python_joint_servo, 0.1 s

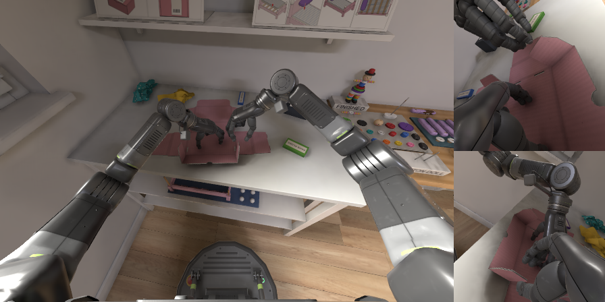R joints 74 26 -56 80 96 -82 -34, 509 -48 103, -18 6 -98, 11 99 4, 30, tips 16 23 124, 24 67 126, 9 69 125, -10 40 60, -22 40 55. L joints 56 22 -40 83 65 -78 -32, 553 73 17, 1 0 -100, -35 94 0, 77, tips 16 -1 125, 23 -92 126, 7 -96 125, -10 -40 66, -22 -39 59. Torso joints 217. Base. Head 0 46. Camera 127 0 515, 61 0 -79, 0 -100 0
right.servo_j([1.287, 0.460, -0.984, 1.399, 1.684, -1.425, -0.591])
right.gripper.move(0.030)
right.move_thumb(0.016, 0.023, 0.124)
right.move_index(0.024, 0.067, 0.126)
right.move_middle(0.009, 0.069, 0.125)
right.move_ring(-0.010, 0.040, 0.060)
right.move_little(-0.022, 0.040, 0.055)
left.servo_j([0.972, 0.384, -0.704, 1.454, 1.142, -1.363, -0.562])
left.gripper.move(0.077)
left.move_thumb(0.016, -0.001, 0.125)
left.move_index(0.023, -0.092, 0.126)
left.move_middle(0.007, -0.096, 0.125)
left.move_ring(-0.010, -0.040, 0.066)
left.move_little(-0.022, -0.039, 0.059)
torso.move(0.217)
base.move(0.000, 0.000, 0.000)
head.move(-0.001, 0.798)

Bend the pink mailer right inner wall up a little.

right.servo_j([1.212, 0.553, -0.897, 1.467, 1.707, -1.324, -0.637])
right.gripper.move(0.041)
right.move_thumb(0.016, 0.019, 0.124)
right.move_index(0.023, 0.074, 0.125)
right.move_middle(0.007, 0.074, 0.125)
right.move_ring(-0.010, 0.040, 0.063)
right.move_little(-0.022, 0.040, 0.057)
left.servo_j([0.959, 0.380, -0.717, 1.428, 1.138, -1.362, -0.582])
left.gripper.move(0.049)
left.move_thumb(0.016, -0.021, 0.125)
left.move_index(0.023, -0.082, 0.127)
left.move_middle(0.007, -0.084, 0.125)
left.move_ring(-0.010, -0.040, 0.063)
left.move_little(-0.021, -0.040, 0.056)
torso.move(0.216)
